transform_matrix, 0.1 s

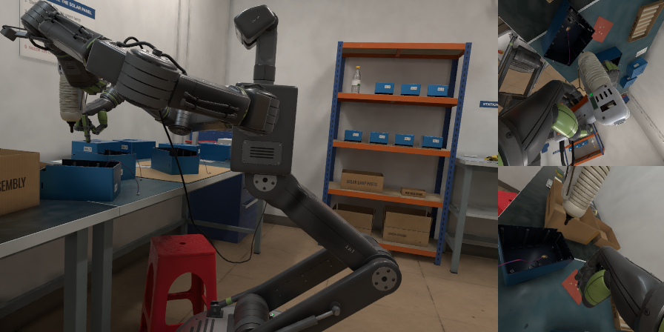R 549 -24 870, 7 10 -99, 64 76 12, 0, tips 21 44 80, 18 48 124, 6 43 75, -10 40 66, -22 39 60. L 475 135 1063, -8 -98 19, 7 19 98, 49, tips 15 -14 124, 21 -79 126, 4 -78 125, -12 -77 122, -28 -71 109. Base. Camera 57 1129 965, -1 -99 -12, -100 0 7
right matrix: -0.763 0.643 0.071 0.549 0.647 0.756 0.101 -0.024 0.011 0.123 -0.992 0.870; gripper: 0.000; thumb: 0.021 0.044 0.080; index: 0.018 0.048 0.124; middle: 0.006 0.043 0.075; ring: -0.010 0.040 0.066; little: -0.022 0.039 0.060
left matrix: 0.994 0.072 -0.085 0.475 -0.097 0.187 -0.978 0.135 -0.055 0.980 0.192 1.063; gripper: 0.049; thumb: 0.015 -0.014 0.124; index: 0.021 -0.079 0.126; middle: 0.004 -0.078 0.125; ring: -0.012 -0.077 0.122; little: -0.028 -0.071 0.109
base: 0.000 0.000 0.000

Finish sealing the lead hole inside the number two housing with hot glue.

right thumb: 0.021 0.044 0.081; index: 0.018 0.047 0.125; ring: -0.010 0.039 0.067
left matrix: 0.994 0.071 -0.086 0.475 -0.098 0.192 -0.976 0.135 -0.053 0.979 0.198 1.064; gripper: 0.034; thumb: 0.014 -0.027 0.124; index: 0.021 -0.072 0.125; middle: 0.004 -0.070 0.123; ring: -0.012 -0.075 0.122; little: -0.028 -0.072 0.109
base: 0.000 0.000 0.001
